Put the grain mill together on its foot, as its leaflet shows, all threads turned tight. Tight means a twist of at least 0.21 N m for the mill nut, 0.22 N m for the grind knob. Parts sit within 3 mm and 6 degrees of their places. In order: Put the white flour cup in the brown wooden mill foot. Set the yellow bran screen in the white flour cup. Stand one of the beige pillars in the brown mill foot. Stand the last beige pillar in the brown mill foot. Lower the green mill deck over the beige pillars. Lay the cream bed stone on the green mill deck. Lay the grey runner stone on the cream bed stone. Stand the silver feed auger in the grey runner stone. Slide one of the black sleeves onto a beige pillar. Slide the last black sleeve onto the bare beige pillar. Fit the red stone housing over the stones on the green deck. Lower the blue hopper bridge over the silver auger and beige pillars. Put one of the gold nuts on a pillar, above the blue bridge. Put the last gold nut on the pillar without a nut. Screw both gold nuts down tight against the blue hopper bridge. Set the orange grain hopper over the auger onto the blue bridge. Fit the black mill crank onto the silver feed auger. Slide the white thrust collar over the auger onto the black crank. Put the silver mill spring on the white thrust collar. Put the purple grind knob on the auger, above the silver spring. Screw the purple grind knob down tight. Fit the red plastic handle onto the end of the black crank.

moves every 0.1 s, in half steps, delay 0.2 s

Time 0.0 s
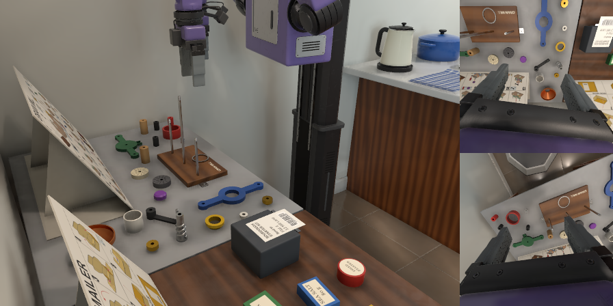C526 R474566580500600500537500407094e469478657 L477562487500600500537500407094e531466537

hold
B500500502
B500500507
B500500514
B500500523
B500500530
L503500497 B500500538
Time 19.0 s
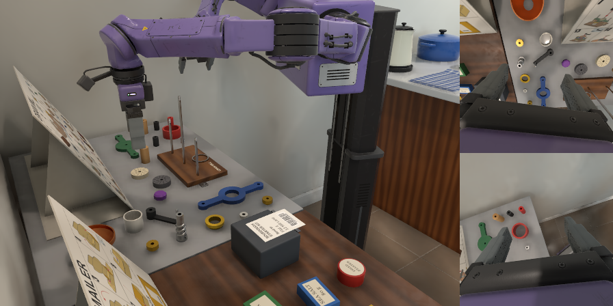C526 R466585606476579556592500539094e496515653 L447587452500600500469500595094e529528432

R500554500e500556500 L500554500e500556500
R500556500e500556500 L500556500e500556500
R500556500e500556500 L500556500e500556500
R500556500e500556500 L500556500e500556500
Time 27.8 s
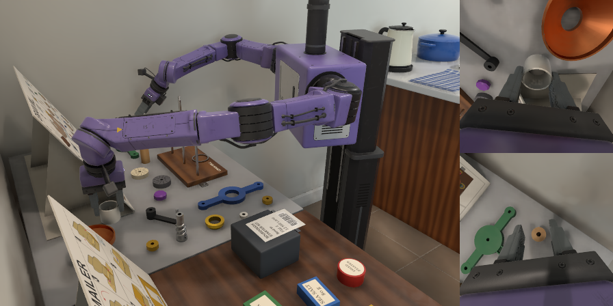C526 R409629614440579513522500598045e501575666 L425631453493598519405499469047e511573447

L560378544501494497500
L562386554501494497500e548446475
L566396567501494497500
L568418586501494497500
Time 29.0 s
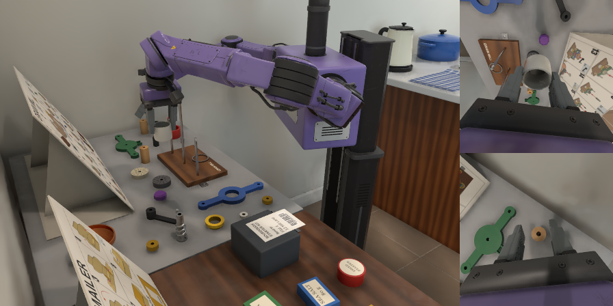C526 R409629614440579513522500598045e501577666 L455596494491598518409499459047e530550437

L561500631e479466542
L559500631502496499500e476466550
L559500631502494499500e474462557
L561500631e474462566
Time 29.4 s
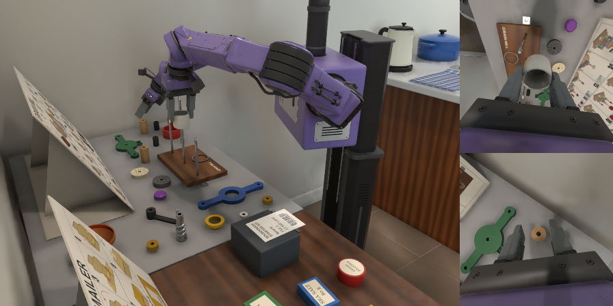C526 R409629614440579513522500598045e501577666 L465596515491598518410499456047e528544443

L560504629502494499500e473462573
L552522626502494499500e469470579
L540546618502492499500e463482581
L515580591e454504570
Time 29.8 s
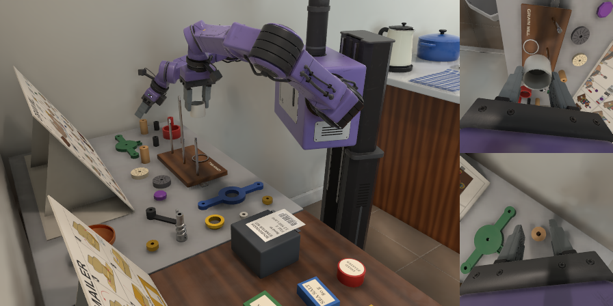C526 R409629614440579513522500598045e501577666 L475596536490598518412499453047e524538453

L492608562502494499500e450524556
L471626530502494499500e449542537
L461632510503494501500e451552528
L459622500501494502500e456554519
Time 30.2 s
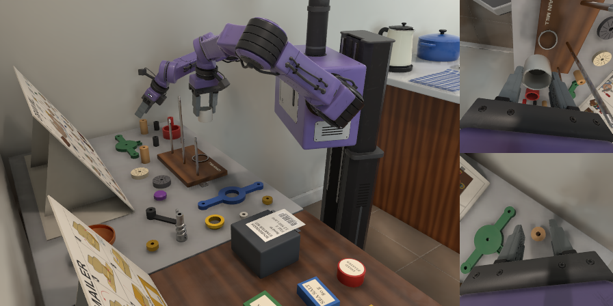C526 R409629614440579513522500598045e501577666 L477609551490598517413500450047e518536465

L462610499501494502500
L471588499
L478568499
L486542497
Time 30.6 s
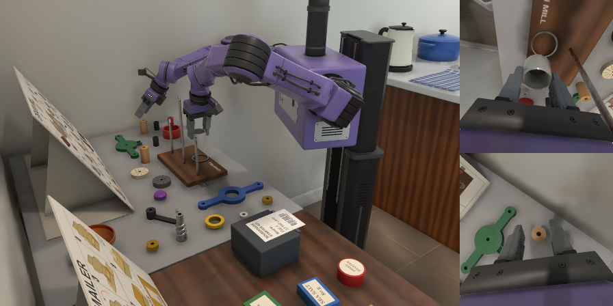C526 R409629614440579513522500598045e501577666 L471629552489598517415500447047e510545470

hold
hold
hold
hold
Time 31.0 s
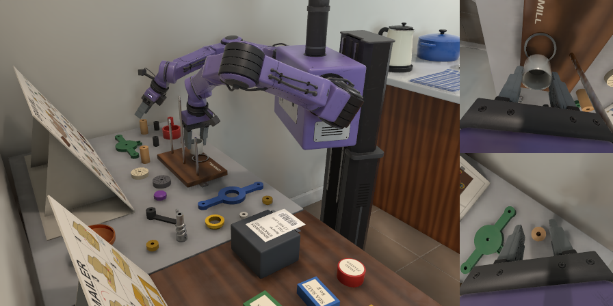C526 R409629614440579513522500598045e501577666 L469636551489598518415500447047e507549471

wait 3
L499498498
hold
hold
L510504487
L518510477
L524512470
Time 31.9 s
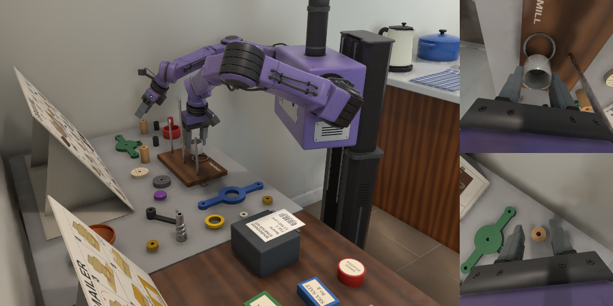C526 R409629614440579513522500598045e501577666 L469636551489598518415500447047e507549471

L521510473e509502475
L514506481
L507504491499500498500
hold
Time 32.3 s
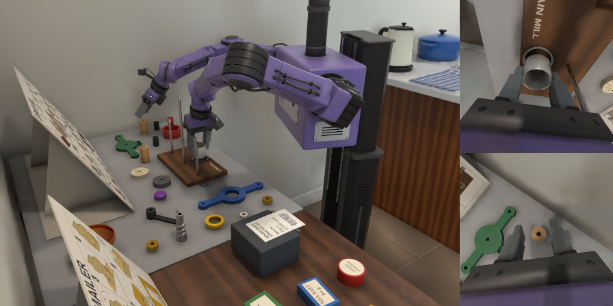C526 R409629614440579513521500598045e501577666 L472638547488598518415500447047e509548468

hold
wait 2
L500504500
L499508503
L499512503
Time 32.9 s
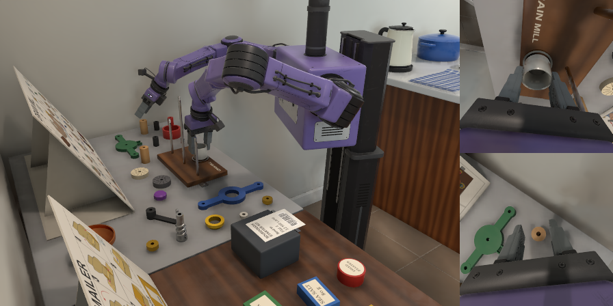C526 R409629614440579513522500598045e501577666 L472638546489598517415500447047e509549466

L499510503
L500508500
hold
hold
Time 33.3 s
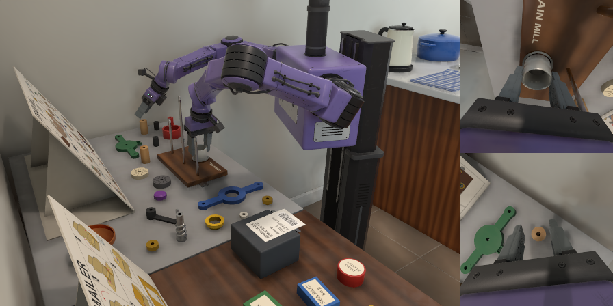C526 R409629614440579513522500598045e501577666 L472640546489598517415500447047e508549467

hold
hold
L500500500500500500511
hold
hold
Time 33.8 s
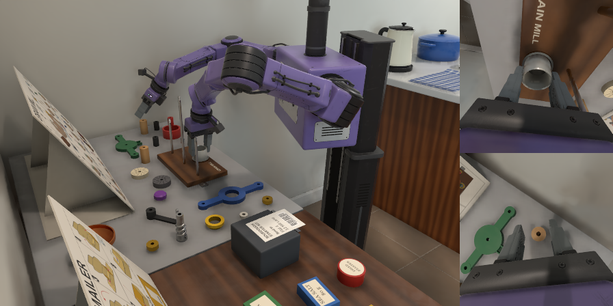C526 R409629614440579513522500598045e501577666 L472640546489598517415500447047e508550467

hold
L500496500
L502476499
L505452496
L521430482495502498500
